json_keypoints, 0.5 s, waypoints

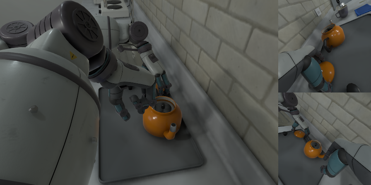R 801 78 195, 0 0 -100, 98 22 0, 11, tips 21 36 153, 23 80 154, 9 55 93. L 959 374 24, 1 -1 -100, -48 88 -2, 88, tips 21 -1 153, 30 -108 155, 6 -112 155. Camera 729 -252 520, 20 76 -62, 96 -26 -1
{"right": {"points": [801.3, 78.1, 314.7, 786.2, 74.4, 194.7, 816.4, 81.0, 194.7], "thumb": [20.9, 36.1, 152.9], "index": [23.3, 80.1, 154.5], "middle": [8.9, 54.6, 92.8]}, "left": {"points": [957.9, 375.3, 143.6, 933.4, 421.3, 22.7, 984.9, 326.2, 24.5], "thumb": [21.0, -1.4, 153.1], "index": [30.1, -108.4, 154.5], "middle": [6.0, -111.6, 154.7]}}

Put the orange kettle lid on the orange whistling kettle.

{"right": {"points": [802.2, 77.6, 314.1, 787.0, 73.8, 194.1, 817.3, 80.5, 194.0], "thumb": [21.1, 36.2, 152.9], "index": [22.8, 79.5, 154.5], "middle": [8.9, 54.4, 92.2]}, "left": {"points": [958.5, 374.4, 161.5, 938.3, 412.6, 40.3, 982.4, 330.9, 42.8], "thumb": [21.9, -17.6, 153.9], "index": [30.0, -100.4, 154.6], "middle": [6.0, -108.6, 153.7]}}
